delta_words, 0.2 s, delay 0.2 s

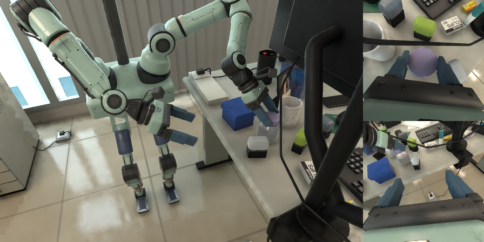R -5 440 510, 88 47 1, 1 0 -100, 94. L 272 515 636, 56 74 -37, -55 0 -83, 61. Camera 619, -5 63 78, 100 7 0

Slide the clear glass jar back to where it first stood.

R near 1 tipaway 0 L right 24 down 9 near 2 tipaway 0 close 10
